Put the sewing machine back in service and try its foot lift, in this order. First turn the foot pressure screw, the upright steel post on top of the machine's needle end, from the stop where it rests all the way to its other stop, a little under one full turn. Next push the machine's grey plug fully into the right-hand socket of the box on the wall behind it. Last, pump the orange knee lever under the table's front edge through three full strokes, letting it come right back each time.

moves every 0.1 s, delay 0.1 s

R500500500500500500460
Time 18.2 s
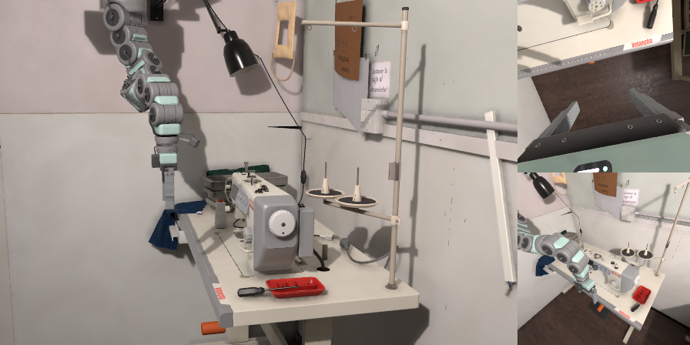C509 R434585625500600500525500403110e406505672

R506497502497500497460
R515493506492500491460
R522490515489495488500
R528488524488488487460
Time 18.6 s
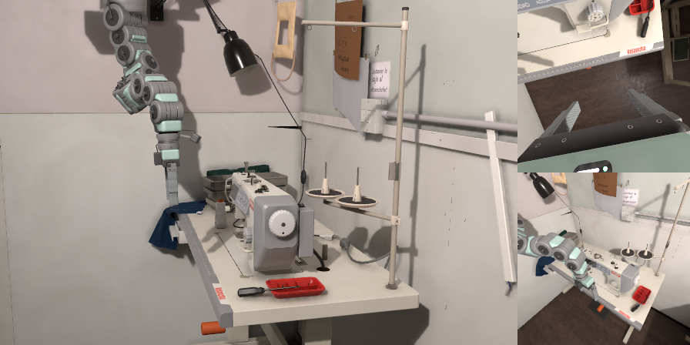C509 R440582628509599490527488404097e395508675

R533487529487482489460
R535487533486475492460e479515521
R537483534485470494460e488518522
R536481536485469497463
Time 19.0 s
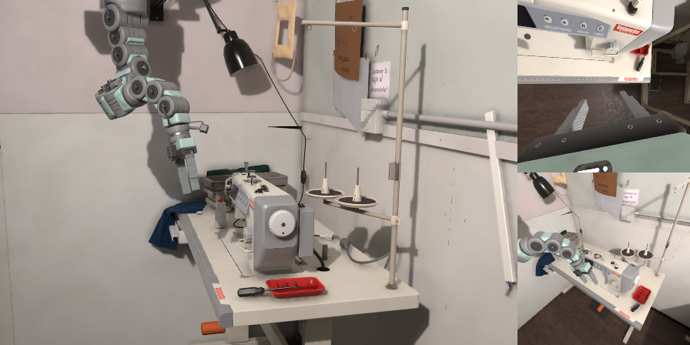C509 R454575641526594476554465423061e386513684

R534482539485468500500e500503517
R533483541486468503500e508503515
R531484543487468506500e515498511
R530485545488468509500
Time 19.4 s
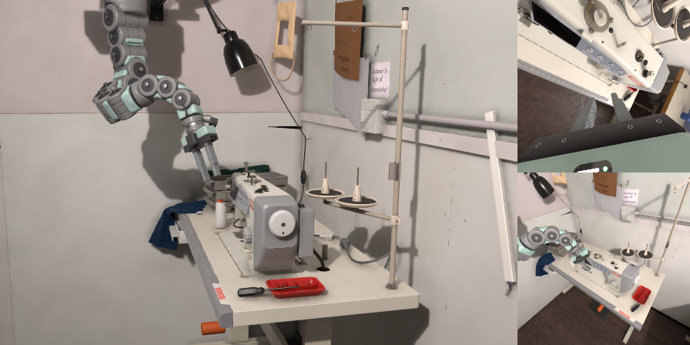C509 R467568659535589471582456464033e389513690

R528486548490468511500
R524488548492468512500
R522490550494468513500
R520492551496468514500
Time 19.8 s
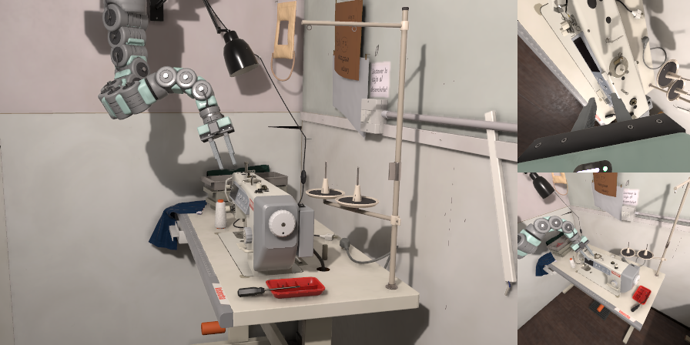C509 R478563679532591475595470512033e401507692

R518494550498468515500
R516495550499468516500e544485508
R514497551500468516500e544487512
R512499551502469515500e542490515
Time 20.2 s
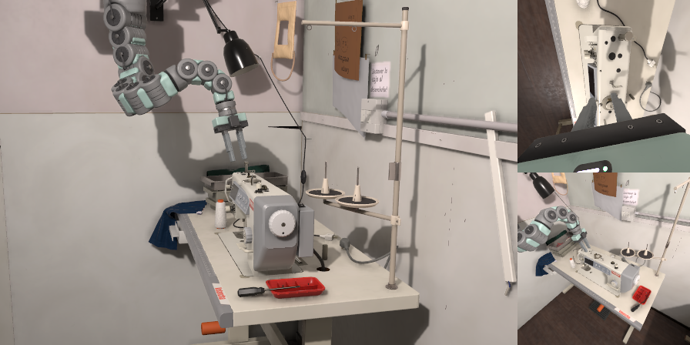C509 R484561701521597485582491556033e418502696

R509501549503469514500e539489516
R507502547504469514500
R504503542505472512500
R503502534505478509500
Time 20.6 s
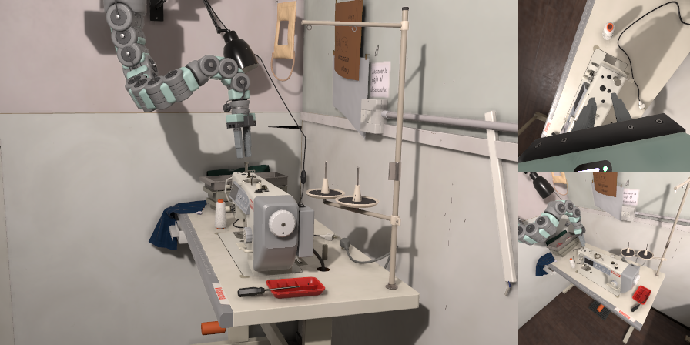C509 R487562721505600497551500586033e434498704

R502501522503485506500
R502500511502493502500
R500500503501498500500
hold
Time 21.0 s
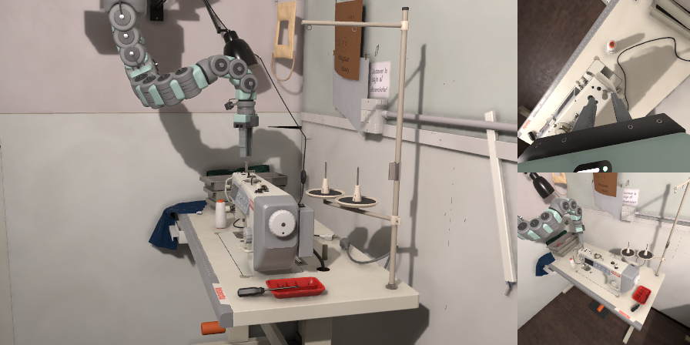C509 R487562727500600500538500592033e437496707

hold
R501503500500497500500
R501507500500493500500
R501511501500489500500
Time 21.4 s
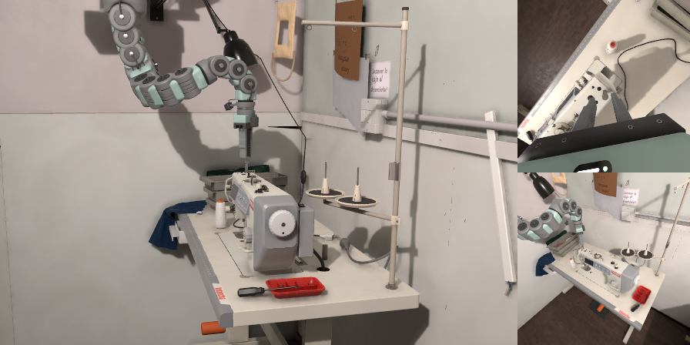C509 R488563727500600500534500594033e437497707

R501514501500486500500
R501515502500484500500e502515506
R500515501499485500500e500516506
R499512501499487500500e499509504
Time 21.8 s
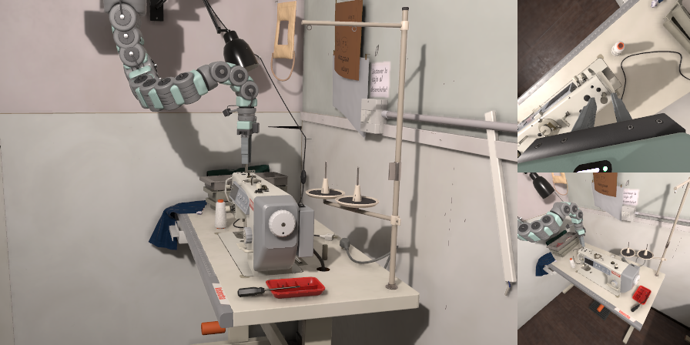C509 R488570728500600500513500599033e437502709

R499509500500491500500
R500505500500495500500
hold
hold
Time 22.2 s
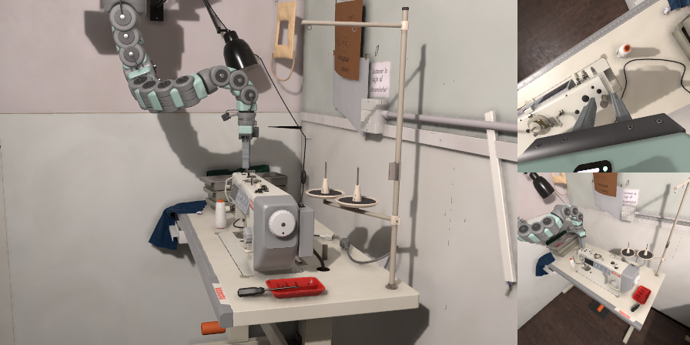C509 R488572728500600500504500600033e437503710

R500500500500500500466
hold
hold
hold
hold
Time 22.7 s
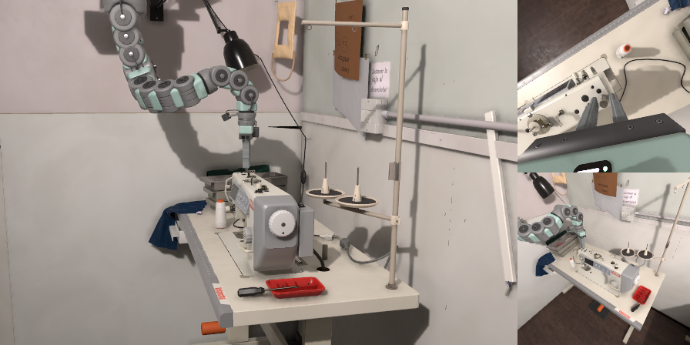C509 R488572728500600500504500600016e437503710

hold
hold
hold
R500499500500510500500
R500499500500521500500
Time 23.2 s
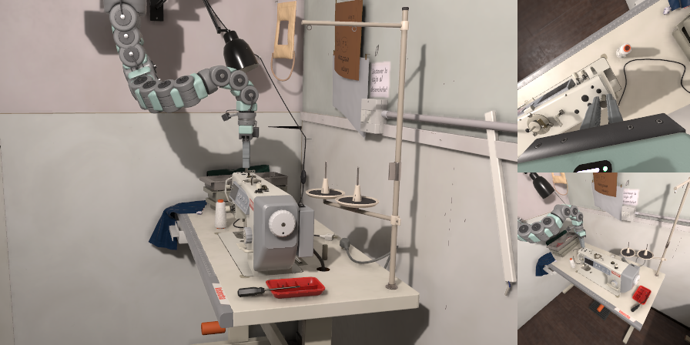C509 R488572728500600500509500600015e437503710

R500499500500533500500
R500499500500543500500
R500499500500550500500
R500499500500554500500
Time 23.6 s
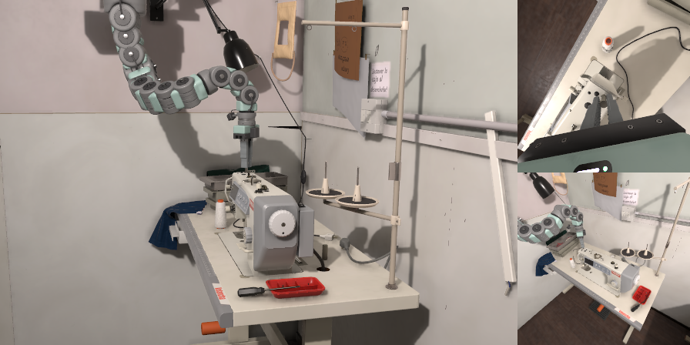C509 R488572728500600500563500578015e437505710

R500499500500557500500
R500500500500557500500
R500500500500557499500
R500500500500557499500
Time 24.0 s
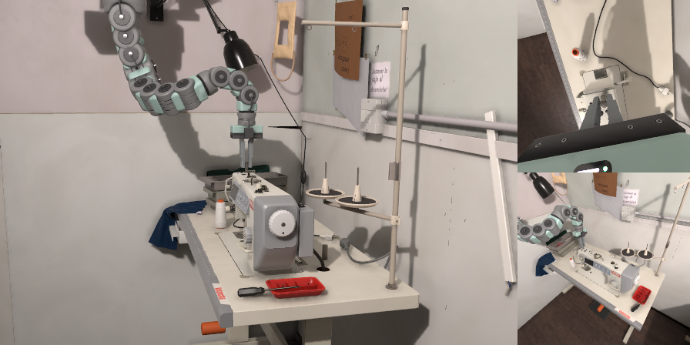C509 R488572727500600500600500506015e437506711

R500500500500557500500
R500500500500556500500
R500500500500556500500
R500500500500557500500
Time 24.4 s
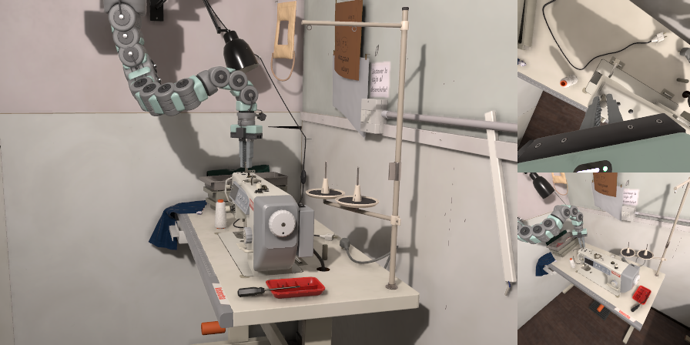C509 R488572728500600500572500431015e437506710

R500500500500557500500
R501500500500557500500
R501500500500557500500
R501500500500556500500
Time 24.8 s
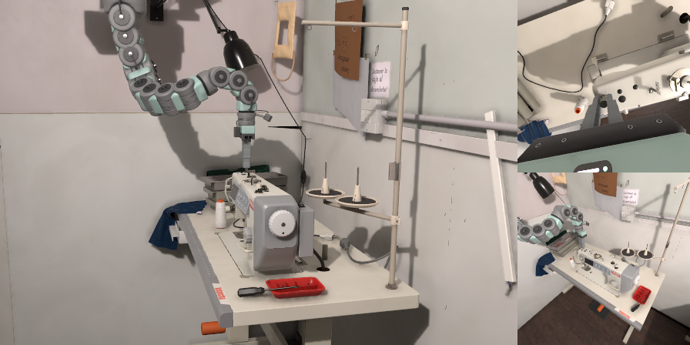C509 R488572728500600500497500400015e437506710

R501500500500556500500
R501500500500557500500
R501500500499557500500
R501500499499557500500
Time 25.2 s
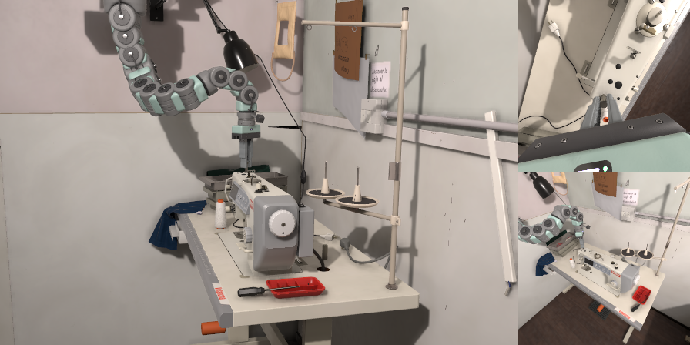C509 R488572728499600500424500435015e438506710

R500500499500557500500
R500500499500555500500
R500500499500549500500
R500500499499541500500
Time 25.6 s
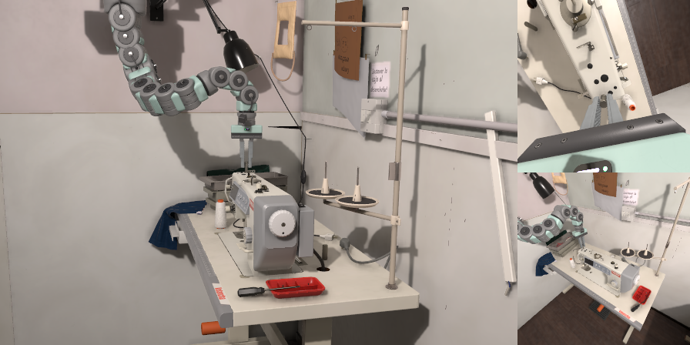C509 R488572728500600500400500508015e437506710

R500500499499532500500
R500500499500525500500
R500500499500518500500
R500500499500513500500
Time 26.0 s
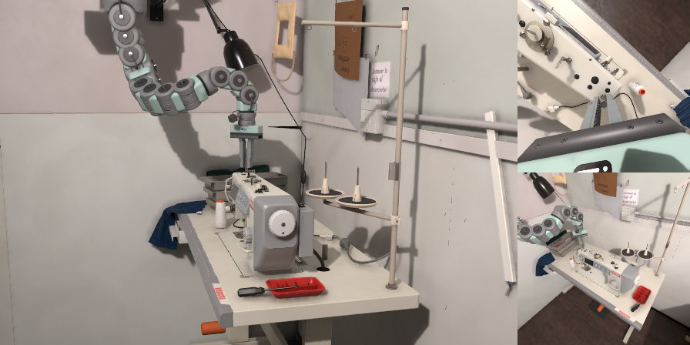C509 R488572728500600500410500543015e438506710

R500500499500511500500
R500500499500510500500
R500500499500510500500
R500500499499509500500
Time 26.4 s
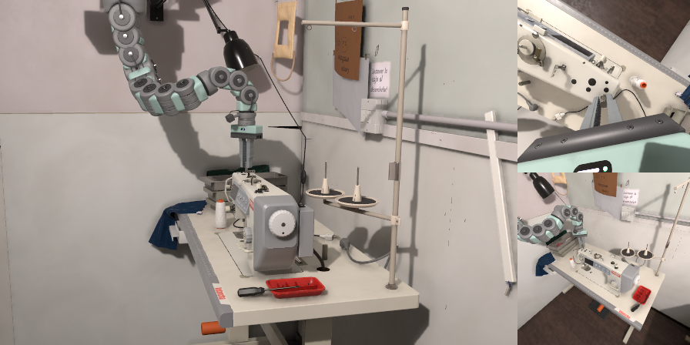C509 R488572728500600500418499558015e437506710

R500499500499507500500
R500500500500505500500
R500500500500504500500
R500500500500503500500
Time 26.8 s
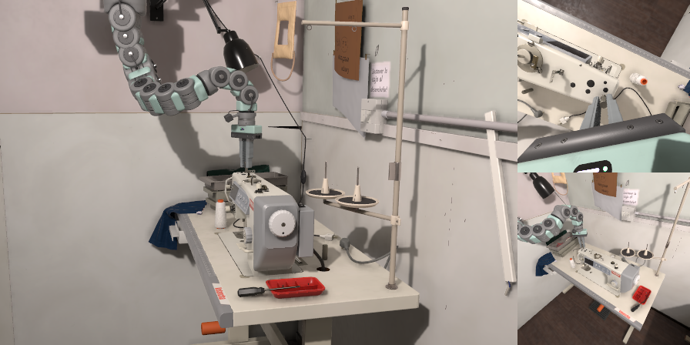C509 R488572728500600500423500564015e437505710

R500500500500504500500
R500500500500504500500
R500500500500504500500
R500500500500504500500
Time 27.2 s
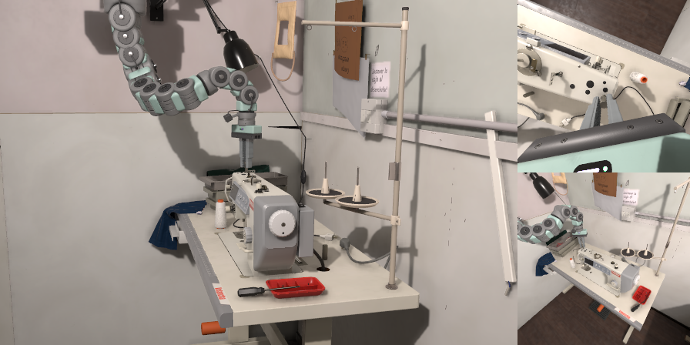C509 R488572728499600500426500568015e437506711

R500500500500504500500
R500500500500499500500
hold
hold
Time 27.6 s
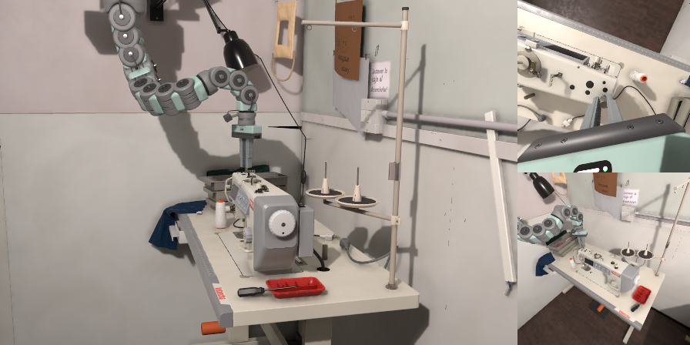C509 R488572728499600500427500568015e437505710

hold
hold
R500500500500505500500
R500500500500508500515
R500500500500506500500
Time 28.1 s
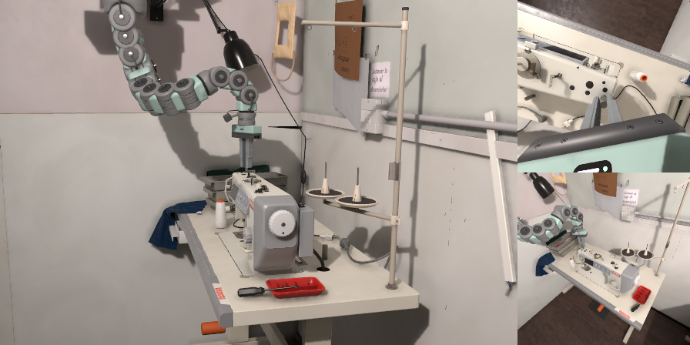C509 R488572728499600500431500572015e437506711

hold
hold
hold
hold
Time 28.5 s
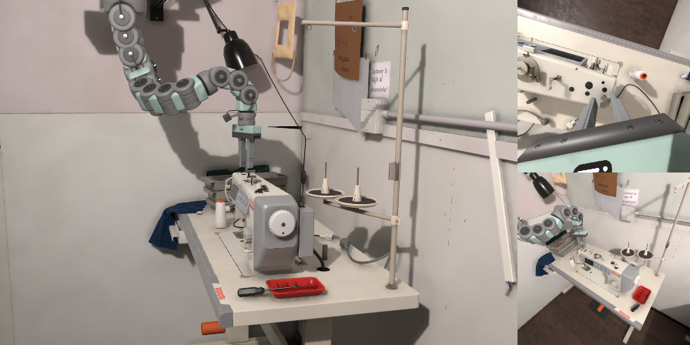C509 R488572728499600500432500573030e437506711

R500498500500501500524
R500490500
R501482501500499499500
R505475502500495494500
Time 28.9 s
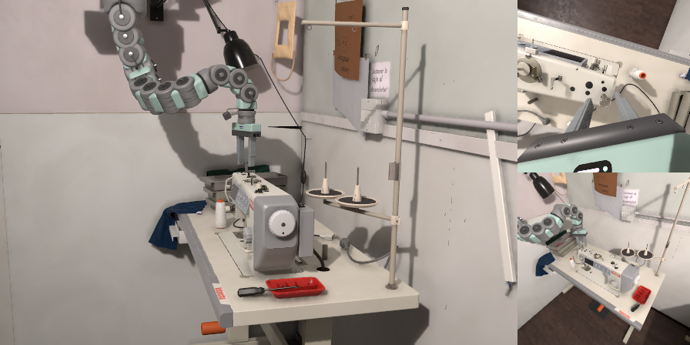C509 R488568728500600500432500573054e438502709

R511472505501490488500
R524477512500484483500e490497495
R538484518498479481500e496506505
R549491524494475480500e501512515
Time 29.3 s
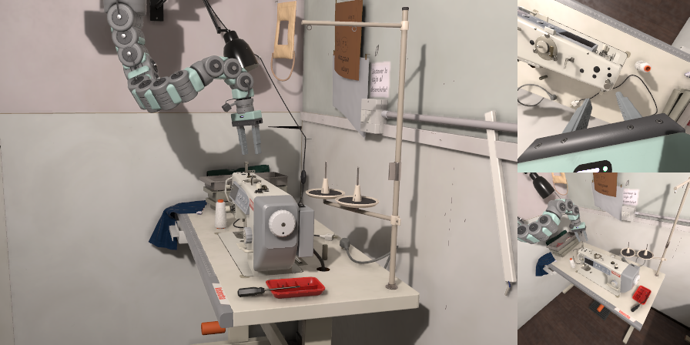C509 R497559732522598501420517557054e434500708

R554498522491473481500e507516521
R553513516488472486500e513521526
R550526506485472492500e518521528
R543537496482472499500e525523533
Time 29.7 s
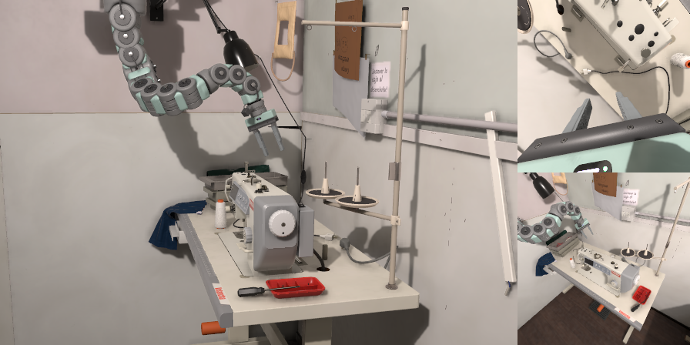C509 R519563739540592499410539518054e441507718

R537542488481472505500e533523539
R527543486482475511500e537517543
R521539486484478514500
R515532489486481513500
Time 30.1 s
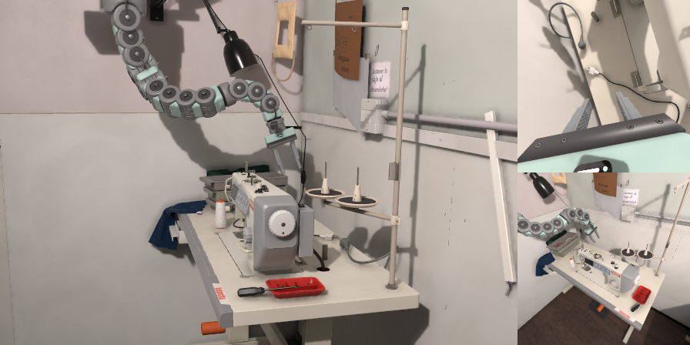C509 R531579734531595491406529480054e452513731

R511523491489485511500e533493536
R504515495493490508500
hold
hold
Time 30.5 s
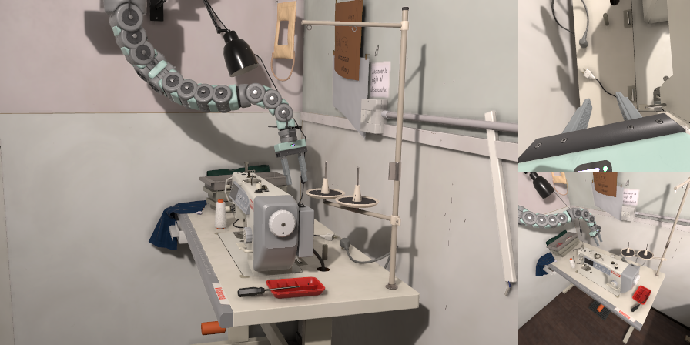C509 R535587732520597484410512459054e466510746

hold
R500501500
hold
hold
B502496500
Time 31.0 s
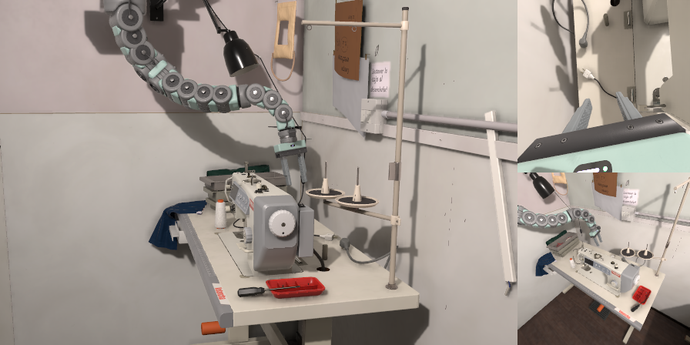C509 R535588731520597484409512459054e466511746

B507487500
B513475500
B518463501
B522455501
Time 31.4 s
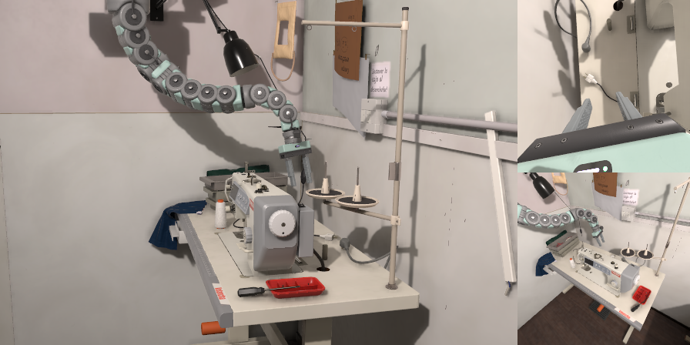C509 R542588723520597484410512459054e473511738

B525450501
B526447501
B527446501
B526449501
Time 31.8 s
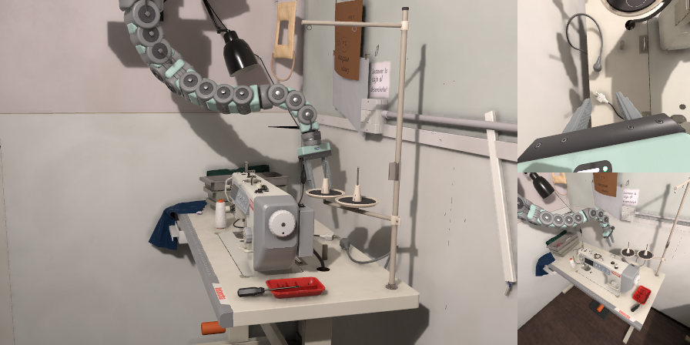C509 R560588704520597484410512459054e490511718

B523455501
B518462501
B513472500
B508484500
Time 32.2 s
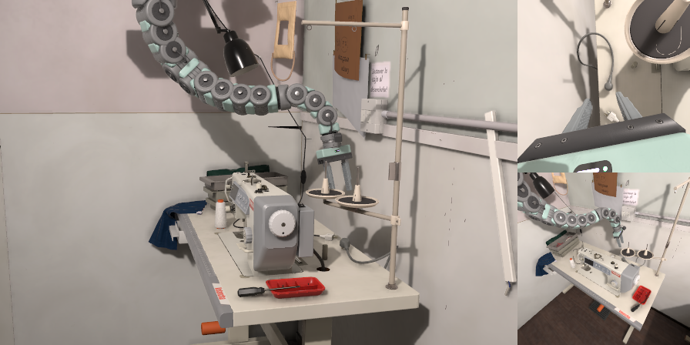C509 R573587689520597484410512459054e503511704

hold
hold
hold
hold
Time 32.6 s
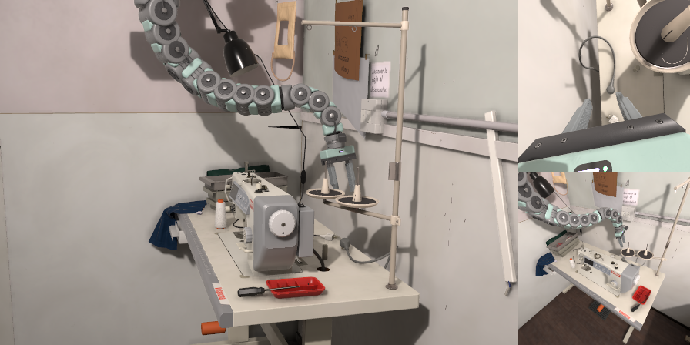C509 R573588689520597484410512459054e504511703

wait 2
R500502500
R500508500e500508500
R500516500e500516500
R499522500e500522500
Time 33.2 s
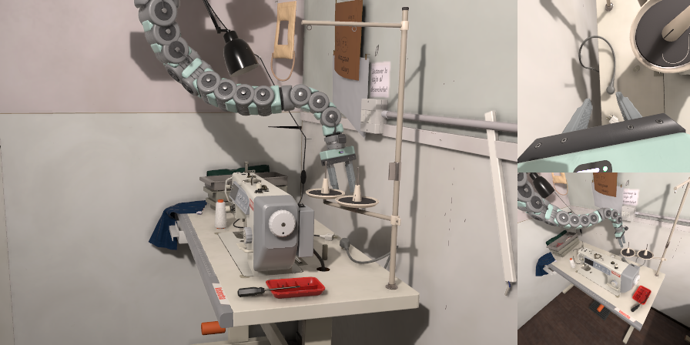C509 R573590689520597484410512459054e504514703

R500526500e500524501
R500528500e500525501
R500524500e500523500
R500518500e500519500
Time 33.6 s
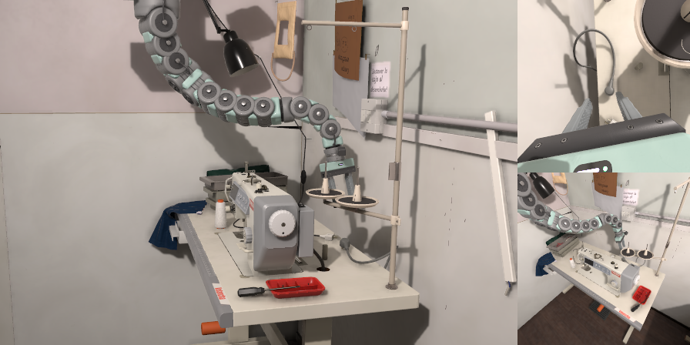C509 R573601689520597484410512459054e504524703

R500519500e499520500
R500522500e500522500
R500522500e500522500
R500519500e500521499
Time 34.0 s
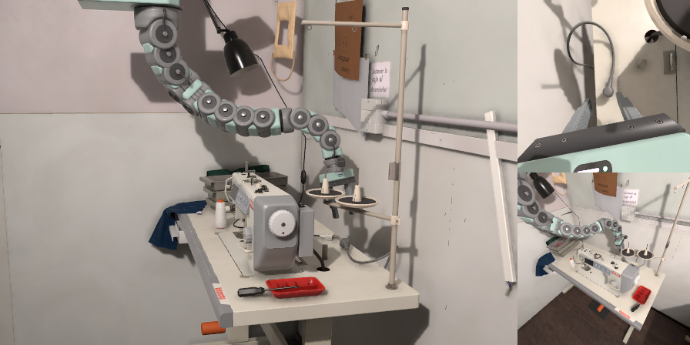C509 R573610689520597484410512459054e504533703

R500520500e499521499
R500518500e500519500
R500512500e499516498
Re499509498
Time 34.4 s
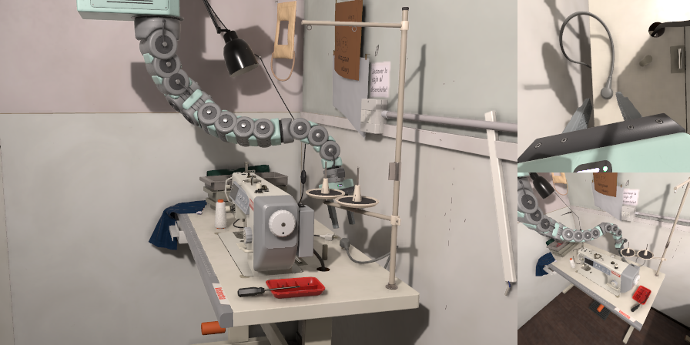C509 R573618689520597484410512459054e504541703

hold
R501501501
hold
hold
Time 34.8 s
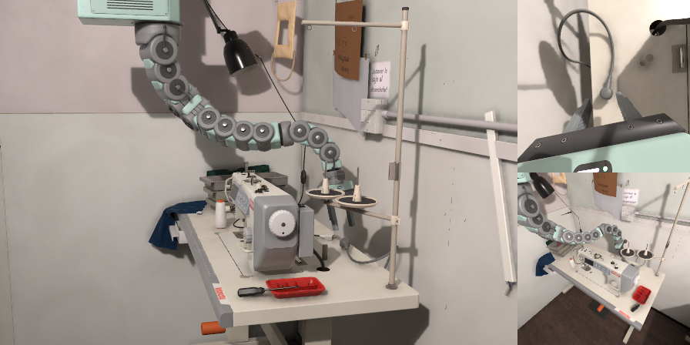C509 R573618689520597484410512459054e504541703

R500502499
R500510497499501500500
R501518494498501500500
R501521494498501500500
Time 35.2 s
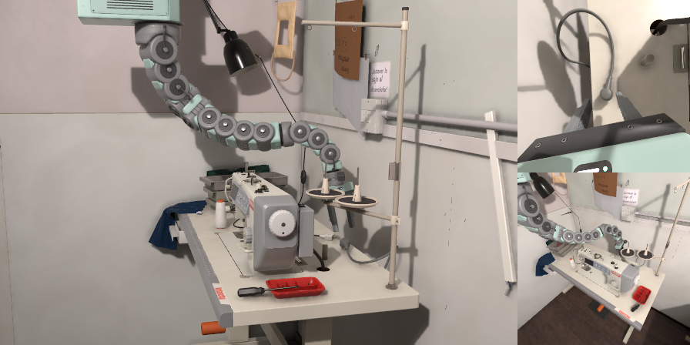C509 R573622688520597483409511459054e505542705

R503520495
R503517498499500500500
R502514498
R500508499
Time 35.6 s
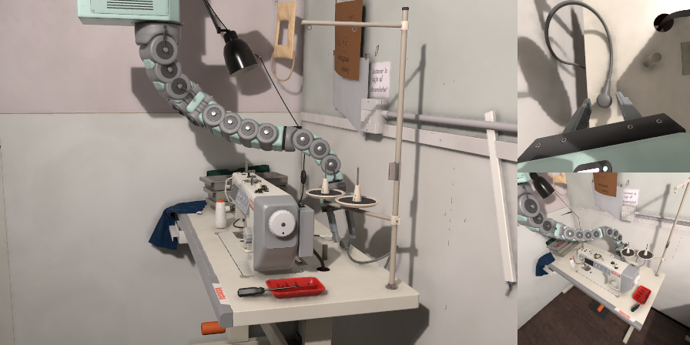C509 R574630686519596481409510459054e508542708

hold
hold
R501500501500500500460
R501500501500500500460
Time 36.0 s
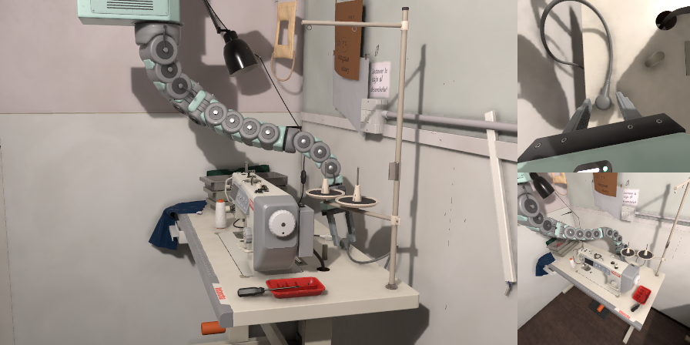C509 R574631686519596481409510459054e508542708

R501500500500500500460
hold
R500500500
R500500501500500500460
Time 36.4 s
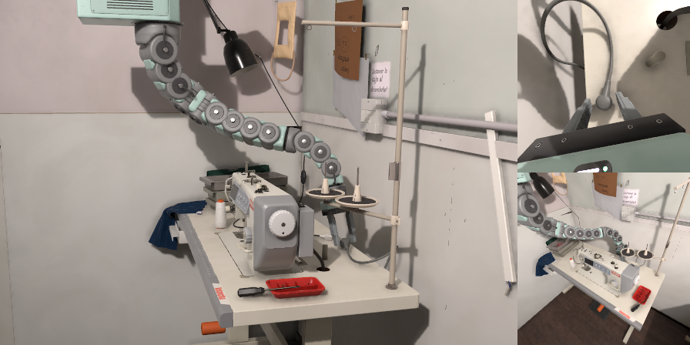C509 R575631686519596481409510459045e509541709

R500500500500500500460
hold
R499495500
R498487501
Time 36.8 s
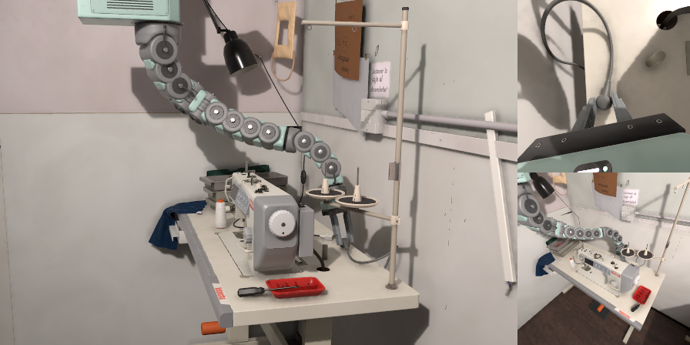C509 R574631686519596481409510460034e508542708

R498477503
R496469503
R496472503
R499485502
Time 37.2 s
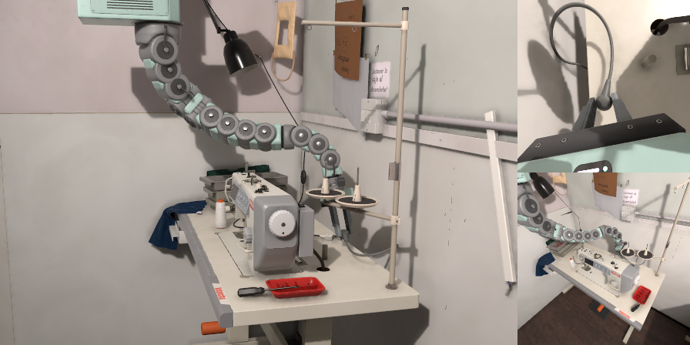C509 R573622687520596481409510459034e505542705

hold
R500500499
hold
R500498499500500499500
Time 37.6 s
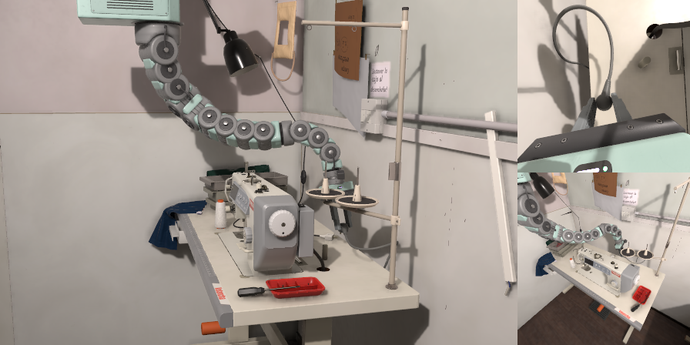C509 R573618687519596481409510460034e504541704

R501490502500500496500
R501480505501501493500
R502469509504507489500
R503461512507514486500
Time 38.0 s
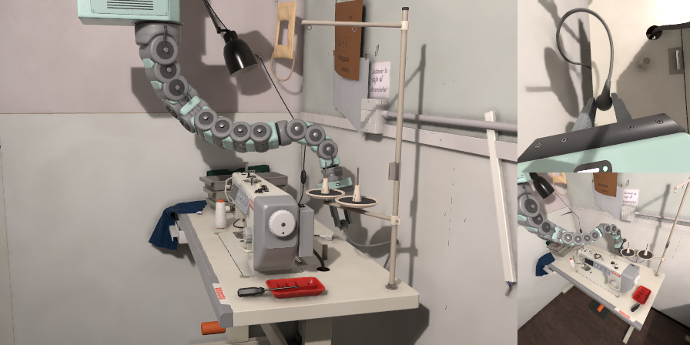C509 R573612689526595481409517461034e498542698

R502456514510518484500
R502454514512520483500
R502453512513520483500
R504451512514519483500
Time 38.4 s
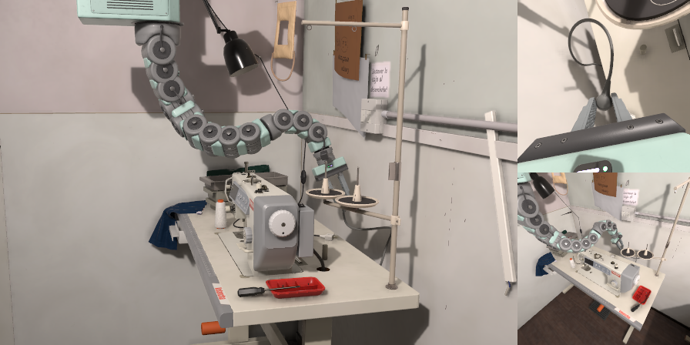C509 R574594694543589486410542490034e490542690

R504451512515518483500
R503451510516517483500
R503451508517517483500
R504450507518517484500
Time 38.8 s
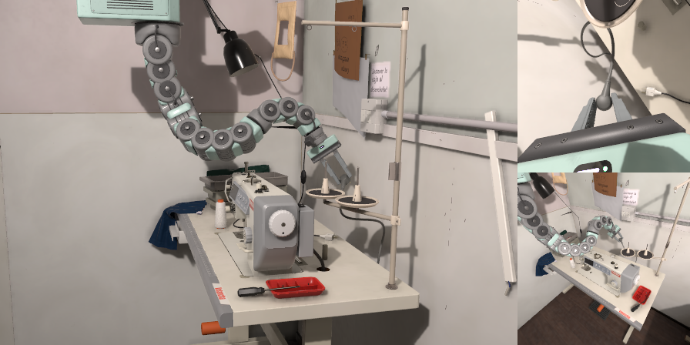C509 R574573699561579491424561524034e485542688

R504449505519516484500e493498502
R503449502519514484500e494498502
R502450498520513485500e494500502
R502450495521513485500e495500503
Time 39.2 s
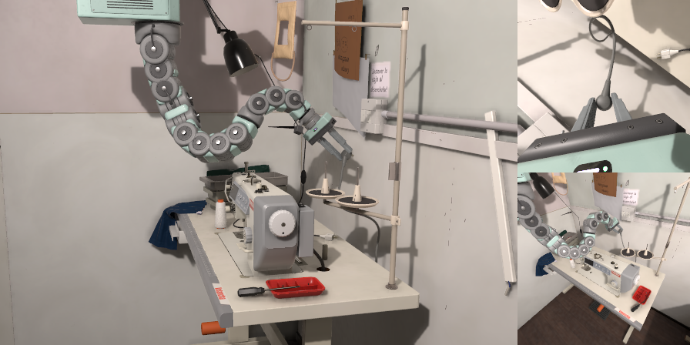C509 R575552701575566497447564556034e482541689

R502452489521512486500e496499501
R503456485520510487500e498499500
R508461487519508488500e502499501
R513468491516507490500
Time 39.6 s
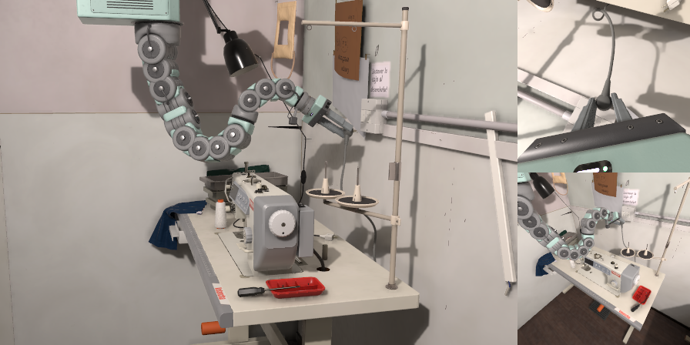C509 R577532696586550502469550581034e482540689

R516479496510504493500
R516490500
R511496501501501499500
hold
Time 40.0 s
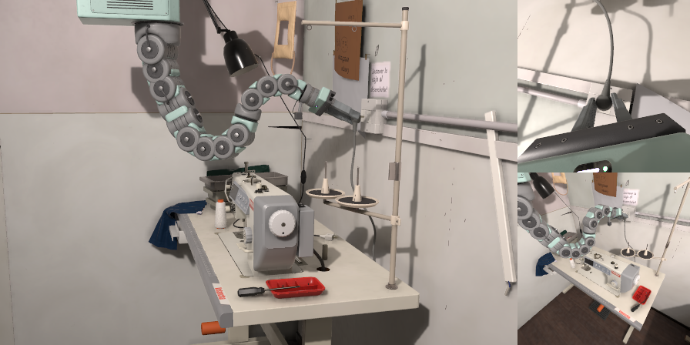C509 R583525695590543503477541588034e486538691

hold
hold
hold
R501499501
R503498501501500500500
